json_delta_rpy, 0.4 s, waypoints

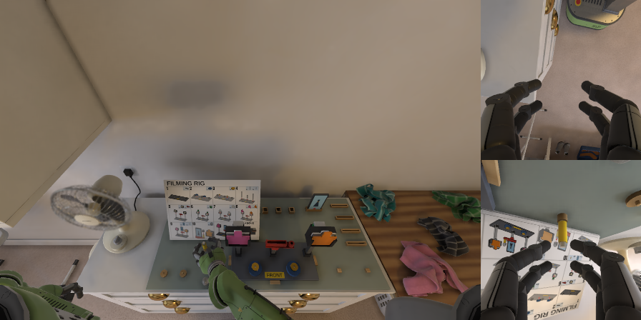R 406 142 101, 69 38 -61, -49 87 0, 28, tips 18 -22 147, 18 22 146, -18 22 146, -18 -22 147. L 196 550 138, 0 -1 -100, -99 -16 0, 59, tips 18 38 146, 18 -37 147, -18 -37 147, -18 37 147. Base. Camera 114 3 888, 72 0 -70, 0 -100 0

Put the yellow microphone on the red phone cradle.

{"right": {"position": {"x": 29.5, "y": 20.9, "z": -24.0}, "rotation": {"roll": 0.5, "pitch": 0.5, "yaw": 0.0}, "thumb": {"thumb_x": 0.0, "thumb_y": 1.5, "thumb_z": 0.0}, "index": {"index_x": 0.0, "index_y": -1.0, "index_z": 0.0}, "middle": {"middle_x": 0.0, "middle_y": -1.0, "middle_z": 0.0}, "ring": {"ring_x": 0.0, "ring_y": 1.5, "ring_z": 0.0}}, "left": {"position": {"x": -0.2, "y": -0.5, "z": 0.3}, "rotation": {"roll": 0.1, "pitch": 0.0, "yaw": 0.0}, "thumb": {"thumb_x": 0.0, "thumb_y": -0.1, "thumb_z": 0.0}, "index": {"index_x": 0.0, "index_y": -0.4, "index_z": 0.1}, "middle": {"middle_x": 0.0, "middle_y": -0.1, "middle_z": 0.0}, "ring": {"ring_x": 0.0, "ring_y": 0.2, "ring_z": -0.2}}}
